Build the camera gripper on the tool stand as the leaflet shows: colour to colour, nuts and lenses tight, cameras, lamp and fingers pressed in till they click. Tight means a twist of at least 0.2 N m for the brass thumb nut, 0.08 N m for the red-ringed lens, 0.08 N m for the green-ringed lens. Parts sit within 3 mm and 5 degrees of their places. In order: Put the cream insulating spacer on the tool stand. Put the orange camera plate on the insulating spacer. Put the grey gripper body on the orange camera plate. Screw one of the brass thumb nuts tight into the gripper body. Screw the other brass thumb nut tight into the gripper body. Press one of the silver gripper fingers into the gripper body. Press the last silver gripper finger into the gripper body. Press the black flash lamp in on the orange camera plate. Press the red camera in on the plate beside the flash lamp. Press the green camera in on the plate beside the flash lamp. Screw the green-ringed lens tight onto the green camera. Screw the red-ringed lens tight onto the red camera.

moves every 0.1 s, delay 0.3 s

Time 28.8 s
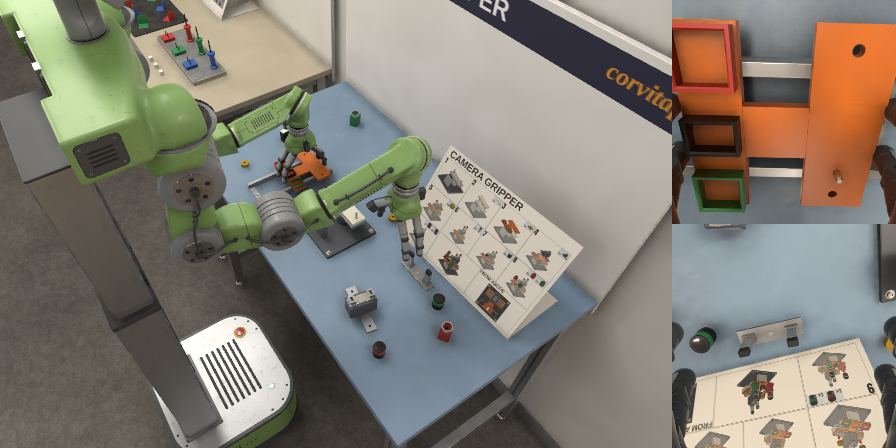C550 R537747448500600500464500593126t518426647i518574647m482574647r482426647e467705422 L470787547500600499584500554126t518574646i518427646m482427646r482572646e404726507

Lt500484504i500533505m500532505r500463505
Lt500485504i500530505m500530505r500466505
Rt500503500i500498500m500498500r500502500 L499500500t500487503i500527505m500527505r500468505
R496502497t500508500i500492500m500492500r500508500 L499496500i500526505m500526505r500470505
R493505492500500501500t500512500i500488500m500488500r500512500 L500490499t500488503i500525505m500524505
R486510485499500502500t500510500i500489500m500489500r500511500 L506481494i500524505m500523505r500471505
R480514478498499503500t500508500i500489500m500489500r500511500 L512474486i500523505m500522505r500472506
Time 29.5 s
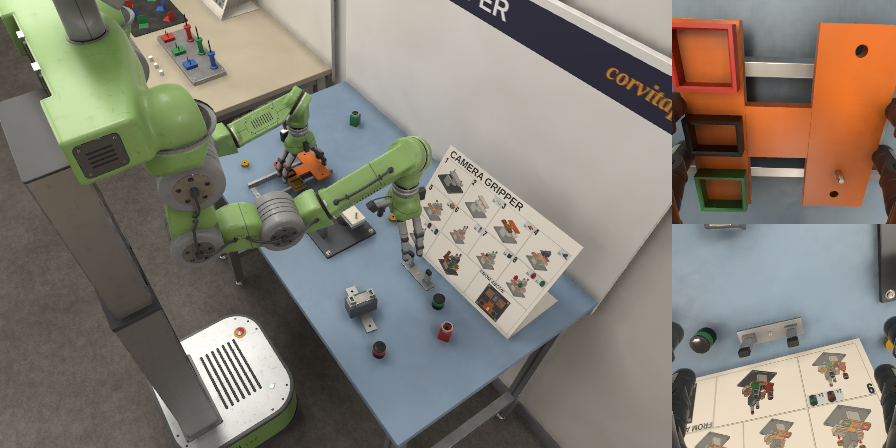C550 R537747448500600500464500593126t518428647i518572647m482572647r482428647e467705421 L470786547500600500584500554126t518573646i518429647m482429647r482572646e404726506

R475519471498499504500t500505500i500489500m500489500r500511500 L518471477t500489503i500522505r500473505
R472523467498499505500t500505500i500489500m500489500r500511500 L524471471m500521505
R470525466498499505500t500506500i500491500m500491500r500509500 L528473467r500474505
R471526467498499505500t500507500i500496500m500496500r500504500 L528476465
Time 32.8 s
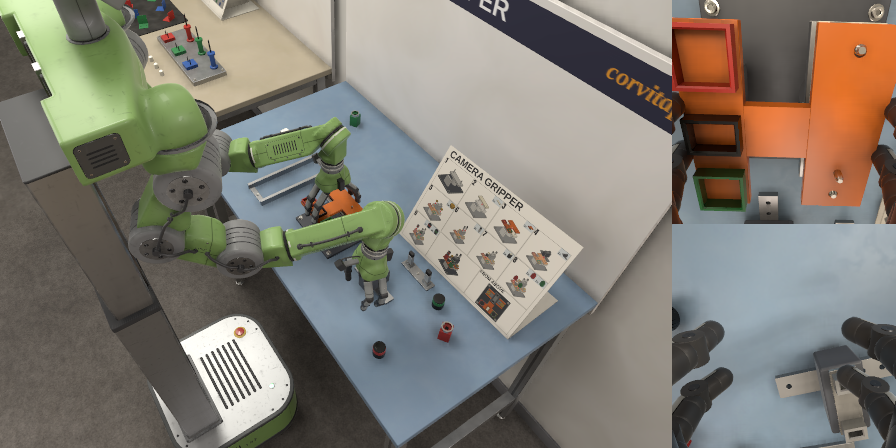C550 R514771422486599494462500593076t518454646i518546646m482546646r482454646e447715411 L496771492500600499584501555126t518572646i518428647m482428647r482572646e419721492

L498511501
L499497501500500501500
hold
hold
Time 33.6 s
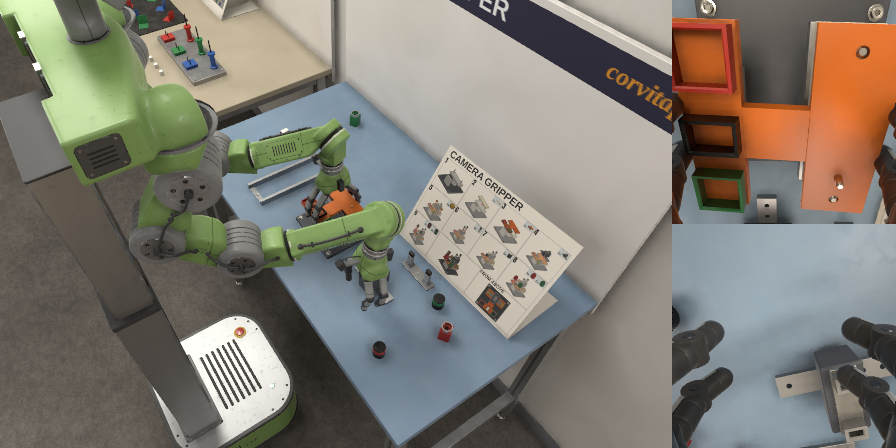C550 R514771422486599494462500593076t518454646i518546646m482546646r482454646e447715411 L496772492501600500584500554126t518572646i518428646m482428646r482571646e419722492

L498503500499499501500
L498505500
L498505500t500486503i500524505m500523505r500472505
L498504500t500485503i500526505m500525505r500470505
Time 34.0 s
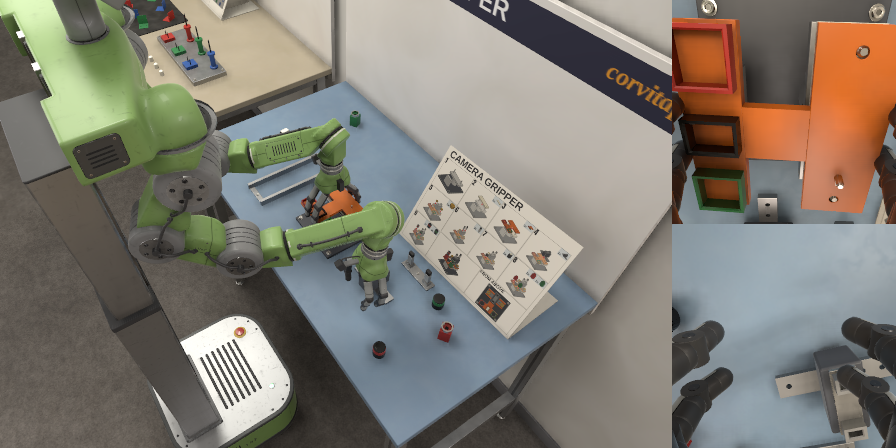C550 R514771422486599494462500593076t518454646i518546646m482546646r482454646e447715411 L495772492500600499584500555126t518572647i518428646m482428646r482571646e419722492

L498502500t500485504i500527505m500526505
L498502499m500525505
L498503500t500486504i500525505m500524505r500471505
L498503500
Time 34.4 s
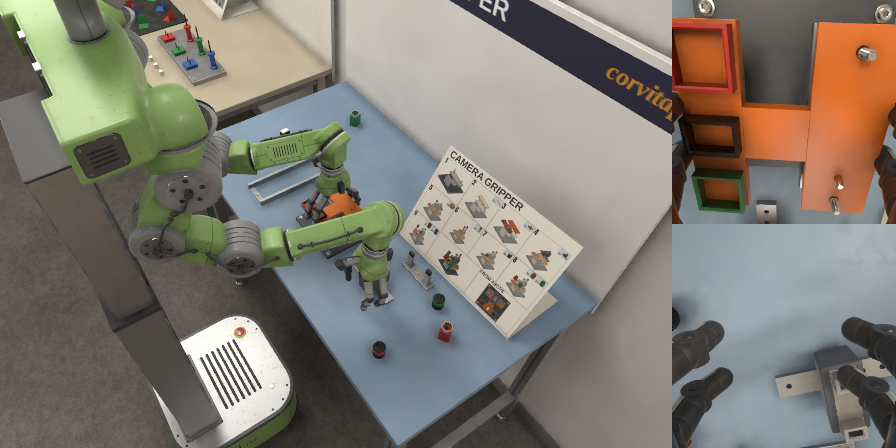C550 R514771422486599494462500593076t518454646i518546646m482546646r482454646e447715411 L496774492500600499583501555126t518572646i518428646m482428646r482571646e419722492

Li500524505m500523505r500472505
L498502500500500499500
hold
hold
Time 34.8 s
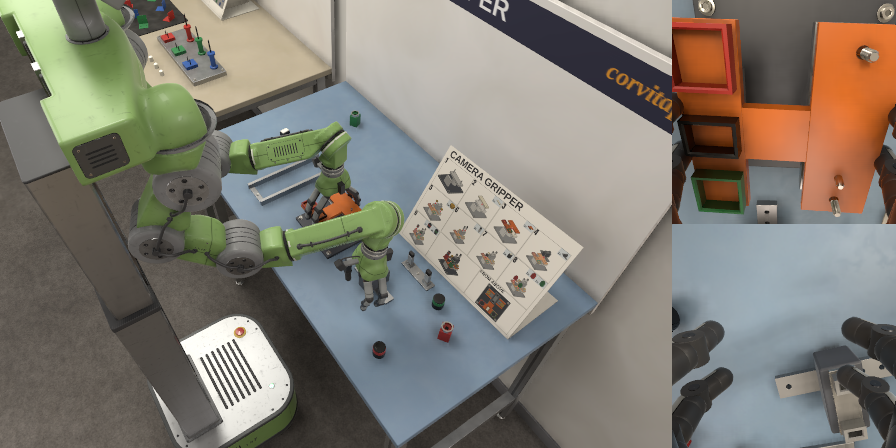C550 R514771422486599494462500593076t518454646i518546646m482546646r482454646e447715411 L496775492499600498583502555126t518572647i518428646m482428646r482571646e419722492

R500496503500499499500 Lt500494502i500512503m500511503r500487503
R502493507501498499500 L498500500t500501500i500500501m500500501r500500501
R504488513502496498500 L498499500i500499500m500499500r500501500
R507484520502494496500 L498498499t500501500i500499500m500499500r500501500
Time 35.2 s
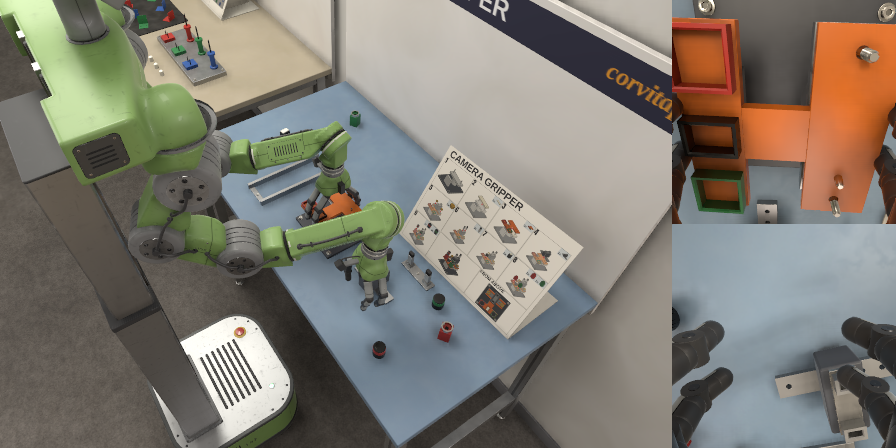C550 R514771422486599494462500592076t518454646i518546646m482546646r482454646e447715411 L496775492499600497584502555126t518572647i518427646m482427646r482571646e420722492

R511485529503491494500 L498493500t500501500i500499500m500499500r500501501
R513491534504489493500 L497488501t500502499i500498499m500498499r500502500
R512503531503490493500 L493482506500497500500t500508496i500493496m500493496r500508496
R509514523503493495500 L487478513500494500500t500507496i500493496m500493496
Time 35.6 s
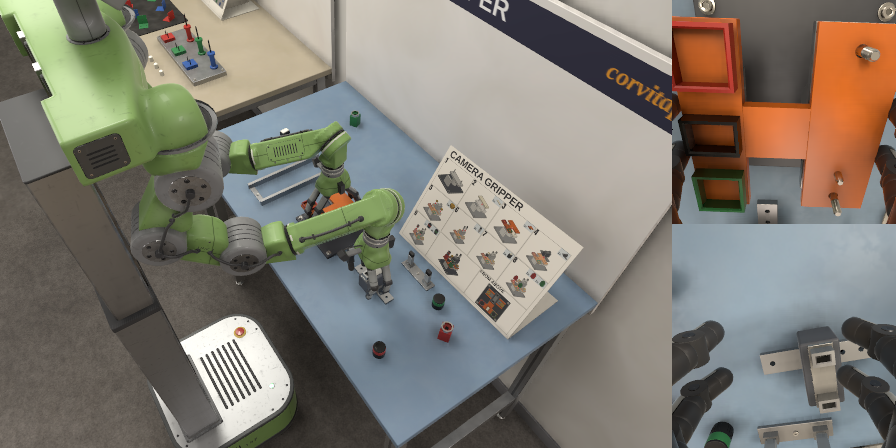C550 R517765429491600496455500589076t518454646i518546646m482546646r482454646e448714412 L495774491499600498584502555126t518574646i518426646m482425646r482574646e419722492

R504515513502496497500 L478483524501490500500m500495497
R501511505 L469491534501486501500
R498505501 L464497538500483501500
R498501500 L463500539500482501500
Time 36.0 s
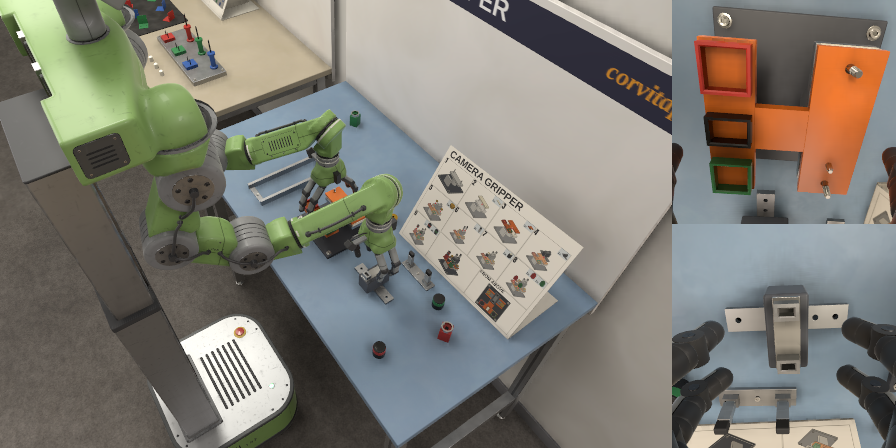C550 R522768441499600499444500583076t518454646i518546646m482546646r482454646e451716415 L492766495501600498580501560126t518581643i518419642m482419643r482581643e417721493

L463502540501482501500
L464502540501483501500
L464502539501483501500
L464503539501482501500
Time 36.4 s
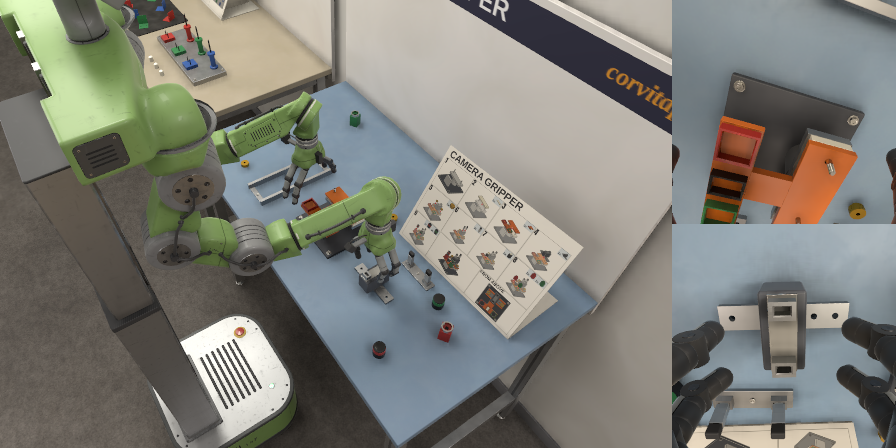C550 R522770441500600500444500583076t518454646i518546646m482546646r482454646e451718415 L477765511501600498563501578126t518582642i518418642m482418642r482582642e406723496

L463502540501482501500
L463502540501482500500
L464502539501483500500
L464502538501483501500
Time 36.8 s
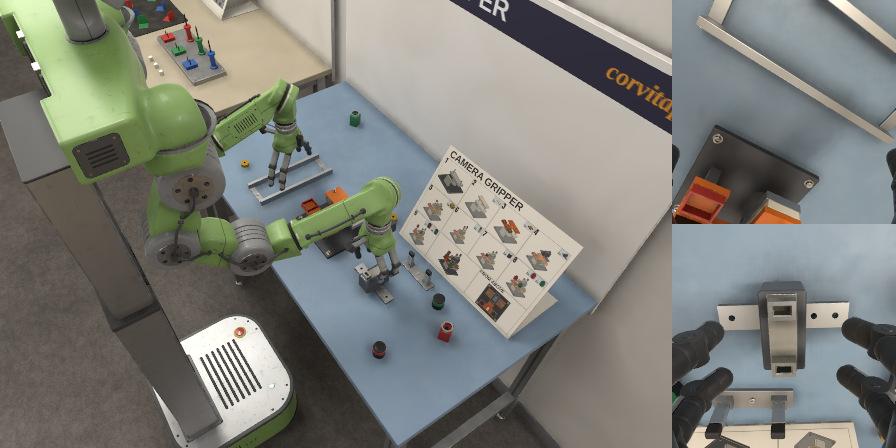C550 R523770441500600500444500583076t518454646i518546646m482546646r482454646e451718415 L462766528501600499541500591126t518582642i518418642m482418642r482582642e395725498

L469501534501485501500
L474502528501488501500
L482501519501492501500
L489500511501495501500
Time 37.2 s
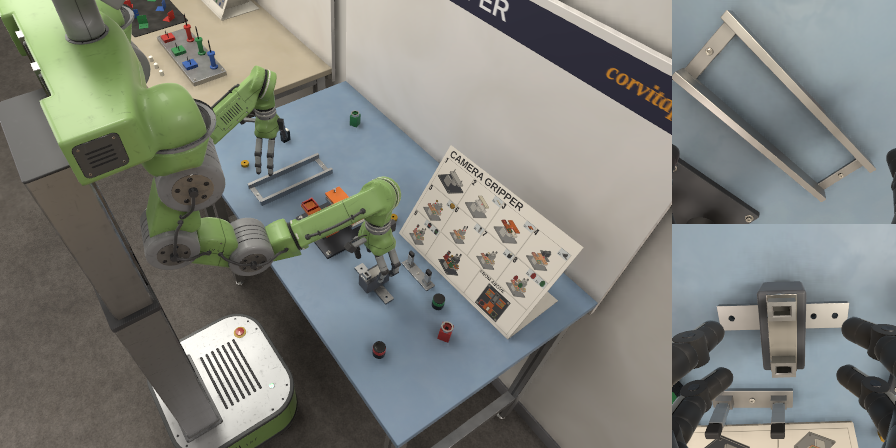C550 R522770441500600500444500583076t518454646i518546646m482546646r482454646e451718415 L446767546501600500515500599126t518582642i518418642m482418642r482582642e388726498

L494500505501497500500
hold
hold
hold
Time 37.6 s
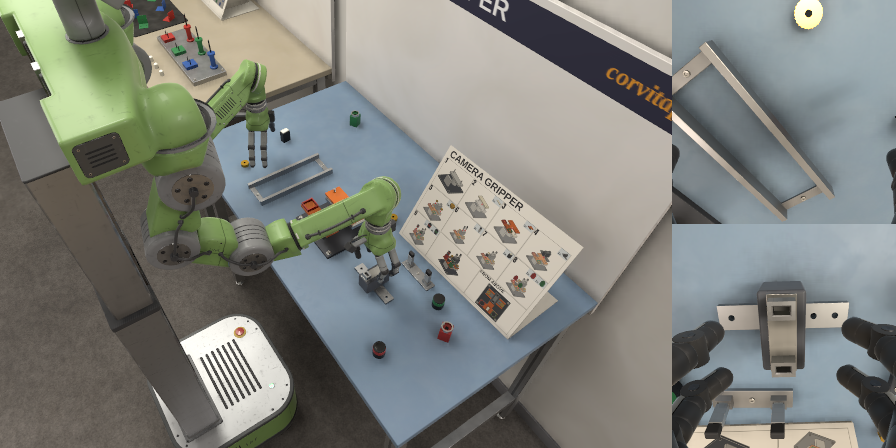C550 R523770441500600500444500583076t518454646i518546646m482546646r482454646e451718415 L441767552501600500506500600126t518582642i518418642m482418642r482582642e388726499

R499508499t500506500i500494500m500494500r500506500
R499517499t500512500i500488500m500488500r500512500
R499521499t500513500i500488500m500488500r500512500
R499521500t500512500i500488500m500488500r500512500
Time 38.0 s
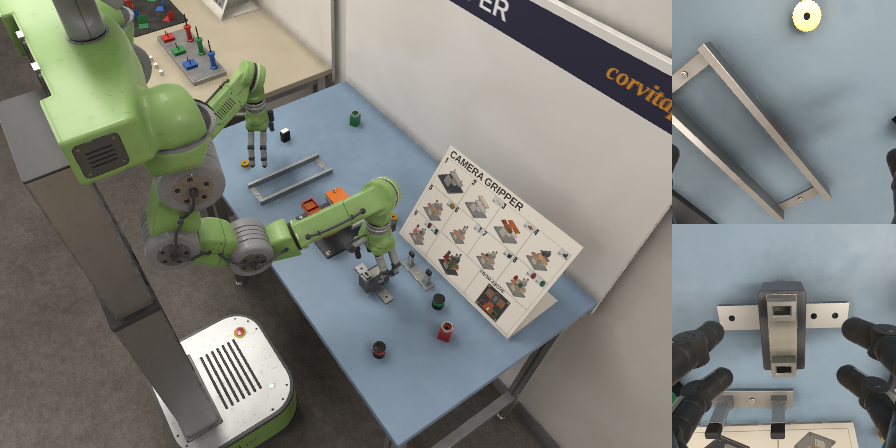C550 R523771441500600500444500583076t518454646i518546646m482546646r482454646e451718415 L440767552501600501506499600126t518582642i518418642m482418642r482582642e388727499

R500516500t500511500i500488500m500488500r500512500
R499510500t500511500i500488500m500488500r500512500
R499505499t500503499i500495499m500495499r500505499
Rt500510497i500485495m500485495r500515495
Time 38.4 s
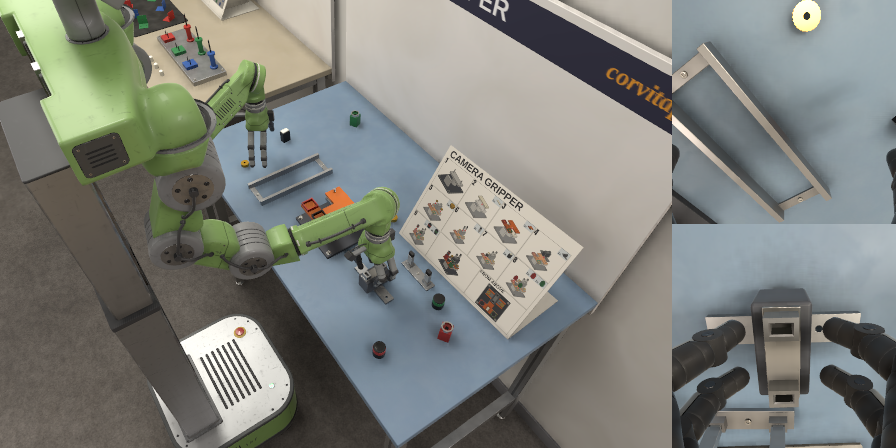C550 R523780441499600500444500583047t518469646i518532646m482532646r482468646e450721415 L441768552501600501506499600126t518582642i518418642m482418642r482582642e388727499

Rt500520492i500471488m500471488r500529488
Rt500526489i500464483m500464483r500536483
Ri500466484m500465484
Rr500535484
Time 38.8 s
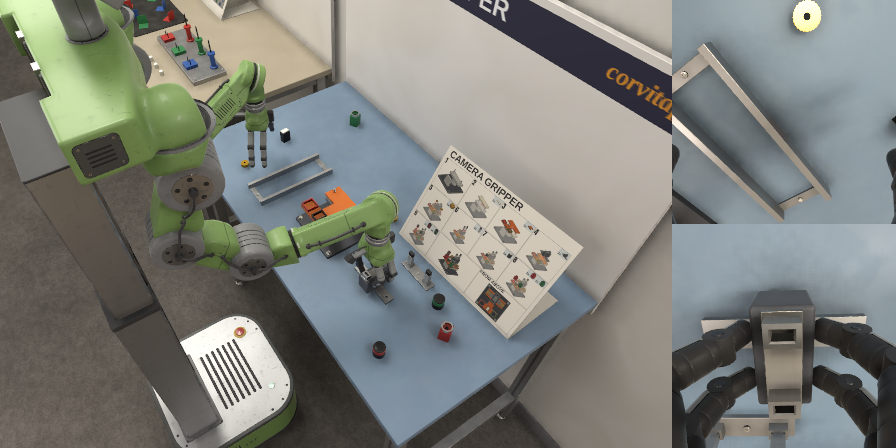C550 R523782441500600500444500583035t518474646i518525646m482525646r482474646e450722415 L440768552501600501506499600126t518582642i518418642m482418642r482582642e388727499

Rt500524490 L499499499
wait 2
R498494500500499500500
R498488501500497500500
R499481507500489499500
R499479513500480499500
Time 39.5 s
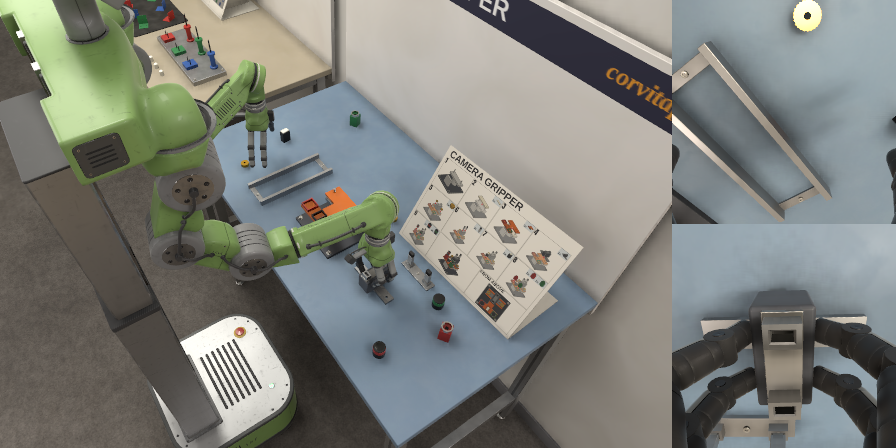C550 R523782441500600500444500583034t518475645i518525645m482525645r482475645e450722415 L441767552501600501506499600126t518582642i518418642m482418642r482582642e388727499

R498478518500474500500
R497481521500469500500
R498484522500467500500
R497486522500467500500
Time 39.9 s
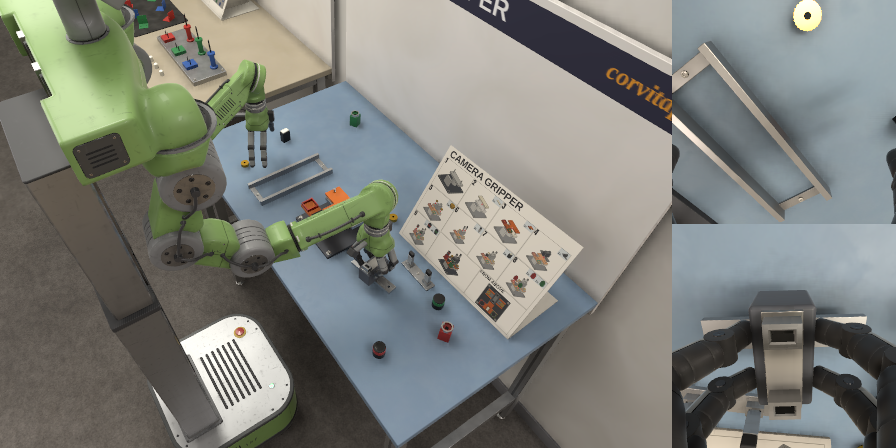C550 R522774446500600500424500565034t518475645i518525645m482525645r482475645e451719416 L441767552501600501506499600126t518582642i518418642m482418642r482582642e388727499

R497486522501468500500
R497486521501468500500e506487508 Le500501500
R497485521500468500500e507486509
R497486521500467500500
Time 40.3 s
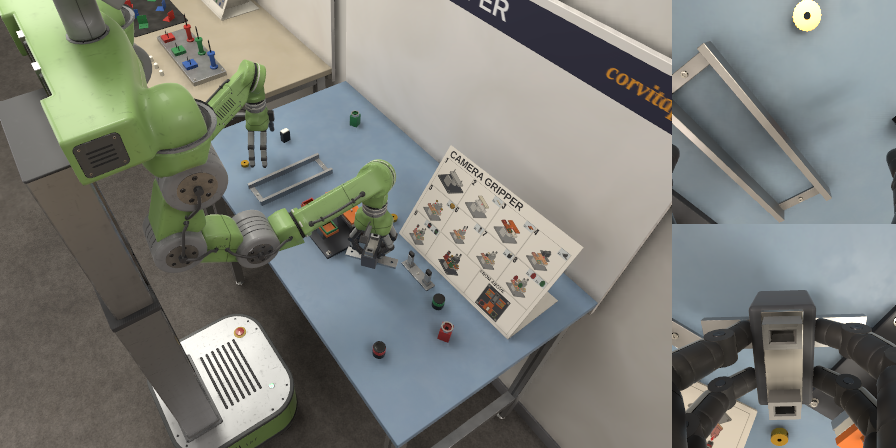C550 R521769455500600499404500527034t518475645i518525645m482525645r482475645e453716419 L441767552501600501506499600126t518582642i518418642m482418642r482582642e388727499

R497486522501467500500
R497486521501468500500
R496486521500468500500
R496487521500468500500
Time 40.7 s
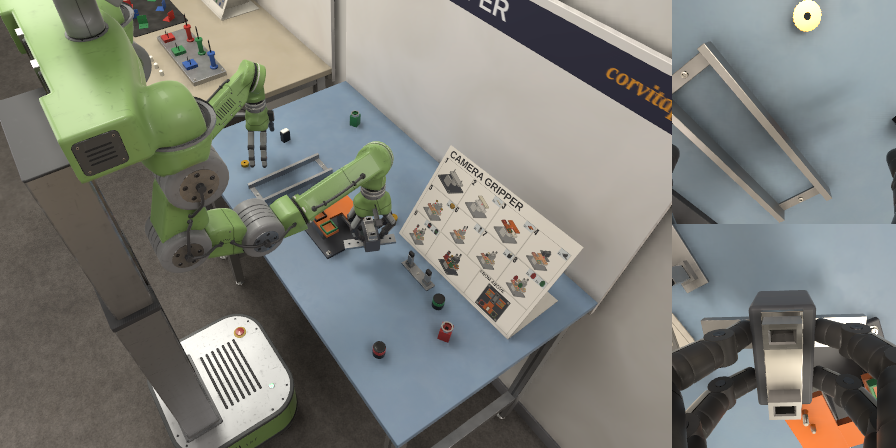C550 R520763464500600500402500478034t518475645i518525645m482525645r482475645e455711422 L440767552501600501506499600126t518582642i518418642m482418642r482582642e388726499

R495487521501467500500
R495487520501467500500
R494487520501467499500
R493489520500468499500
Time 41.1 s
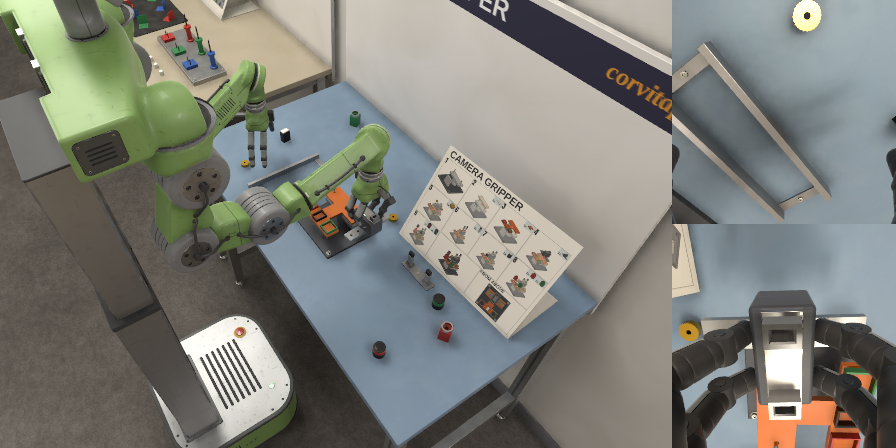C550 R519758474500600500424500435034t518475645i518525645m482525645r482475645e458706427 L441767552501600501506499600126t518582642i518418642m482418642r482582642e388726499

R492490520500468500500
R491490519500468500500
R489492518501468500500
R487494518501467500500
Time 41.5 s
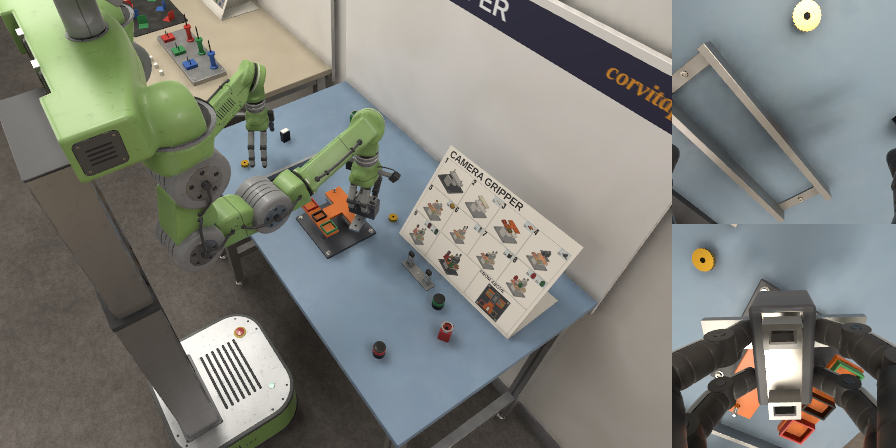C550 R516754484500600500469500405034t518475645i518525645m482525645r482475645e459701432 L441767552501600501506499600126t518582642i518418642m482418642r482582642e388726499

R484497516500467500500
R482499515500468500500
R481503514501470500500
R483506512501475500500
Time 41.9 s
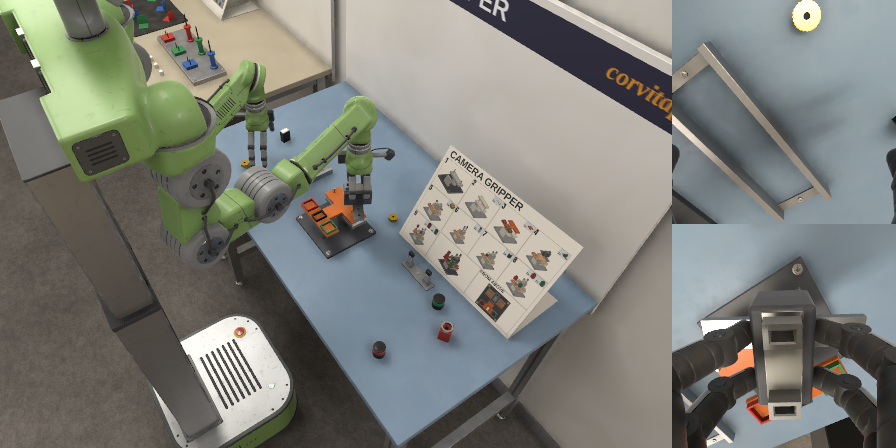C550 R512752491500600500512500401034t518475645i518525645m482525645r482475645e459699435 L441768552501600501506499600126t518582642i518418642m482418642r482582642e388726499

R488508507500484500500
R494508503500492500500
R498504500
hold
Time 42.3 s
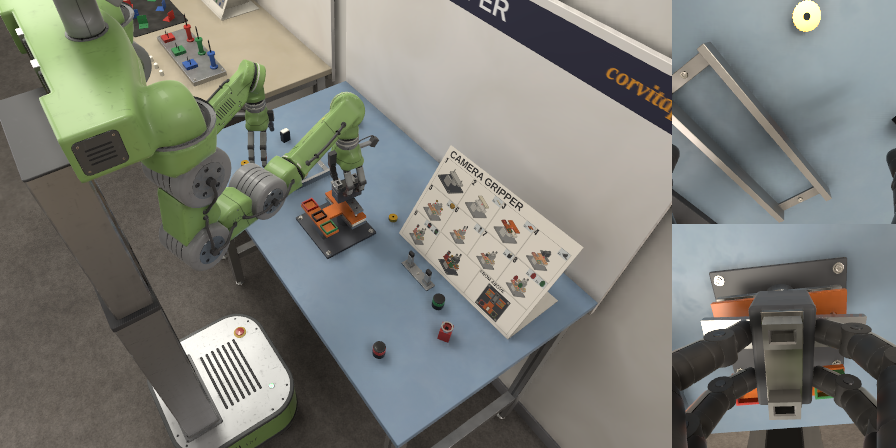C550 R505754497500600500550500414034t518475645i518525645m482525645r482475645e457698436 L440767552501600501506499600126t518582642i518418642m482418642r482582642e387726499

hold
hold
hold
hold
R499498498
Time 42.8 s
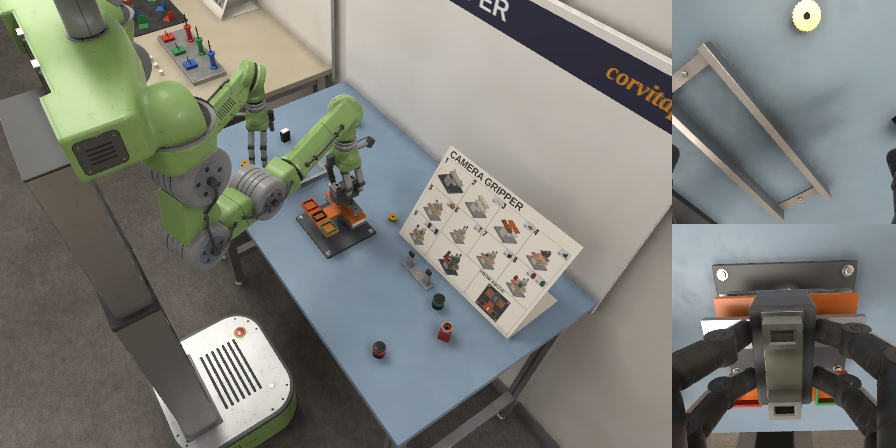C550 R504757497500600500554500416034t518475645i518525645m482525645r482475645e456699437 L440767552501600501506499600126t518582642i518418642m482418642r482582642e387726499

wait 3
R500499499500499500500
R501500498
R501501498
R500503499
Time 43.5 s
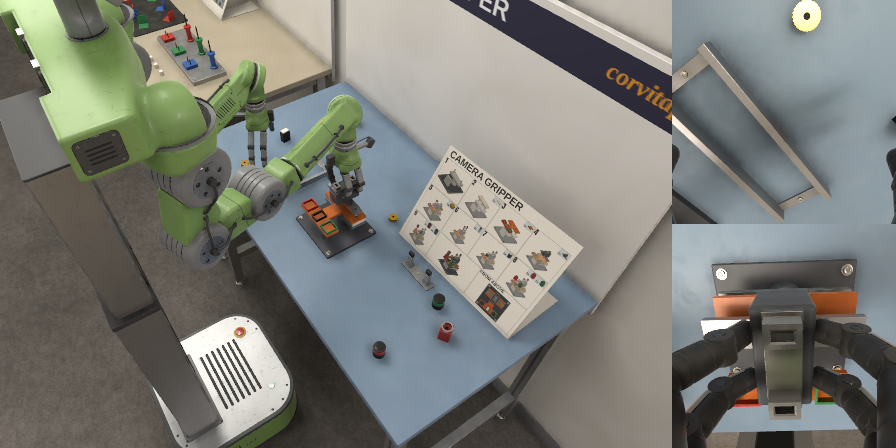C550 R504757497500600500554500416034t518475645i518525645m482525645r482475645e456699436 L440767552501600501506499600126t518582642i518418642m482418642r482582642e387726499

R499504499
R499504499
R499503499
R499503499
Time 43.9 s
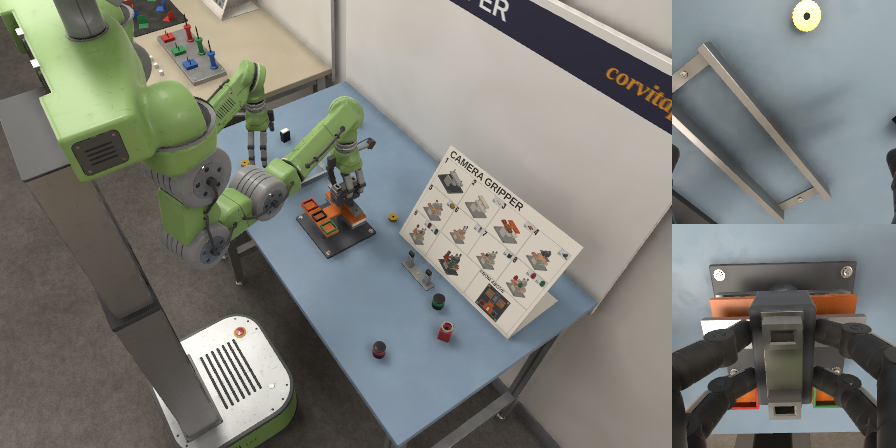C550 R504758497500600500554500416034t518475645i518525645m482525645r482475645e456699436 L440768552501600501506499600126t518582642i518418642m482418642r482582642e387726499

R499504499
R499504499
R499504499
R499504499
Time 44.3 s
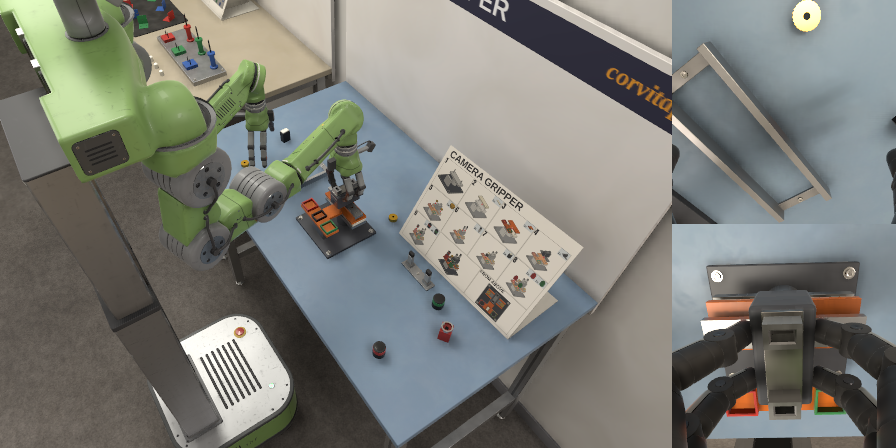C550 R504760497500600500554500416034t518475645i518525645m482525645r482475645e456701436 L440767552501600501506499600126t518582642i518418642m482418642r482582642e387726499

hold
hold
Rt500514495i500480493m500480493r500520493
R499499499t500501500i500498500m500498500r500502500
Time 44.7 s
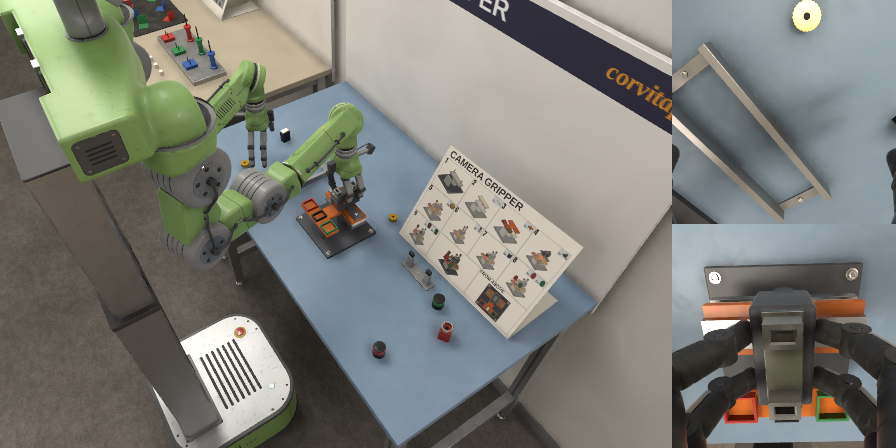C550 R504762497500600500554500416034t518475645i518525645m482525645r482475645e456702436 L440767552501600501506499600126t518582642i518418642m482418642r482582642e388726499

R499498499t500499500i500501500m500501500r500499500
R499497499t500499500i500501500m500501500r500499500
R499492498t500498500i500501500m500501500r500499500
R500486499500501500500t500498500i500502500m500502500r500498500
R505478499500506500500t500491500i500509500m500509500r500491500
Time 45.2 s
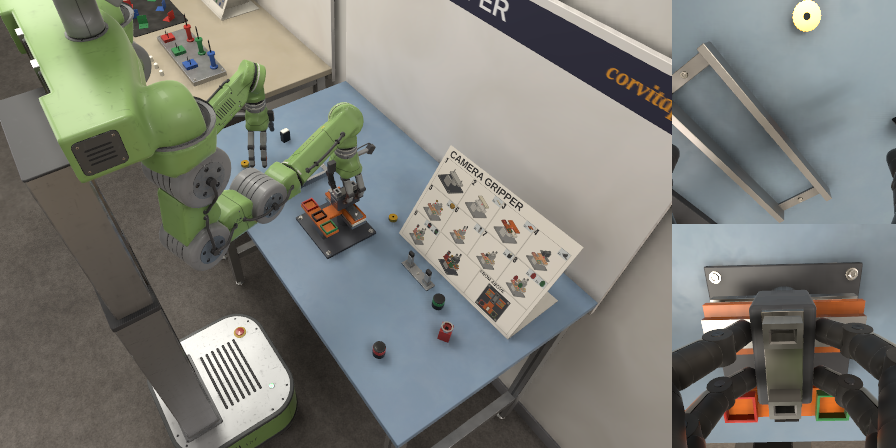C550 R504762497500600500554500416037t518474646i518527646m482527646r482474646e456701436 L440768552501600501506499600126t518582642i518418642m482418642r482582642e388726499

R512474500500513500500i500510500m500510500r500490500
R521476502500522500500t500493501
R527485502500529500500
R531497502500533500500t500498501r500498501
